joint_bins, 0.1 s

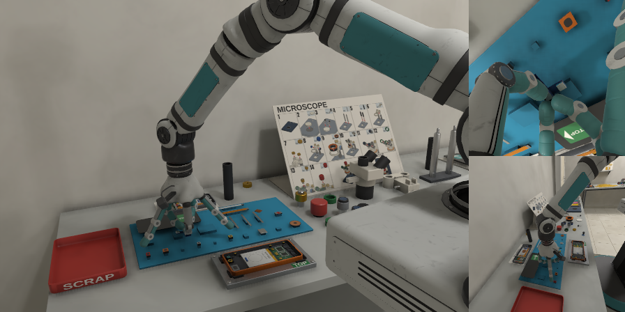R joints -24 54 80 -1 46 33, 635 249 34, 0 -1 -100, 99 -16 0, 9, tips 0 -12 133, 104 -34 137, 8 10 133, -7 10 133, -104 -34 137. Torso joints 663. Base. Camera -198 530 501, 85 -43 -31, -46 -88 -4

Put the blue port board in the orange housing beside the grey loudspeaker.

127 118 147 126 119 132 9 128 128 128 128 128 128 128 128 128 128 128 128 128 128 128 128 128 128 128
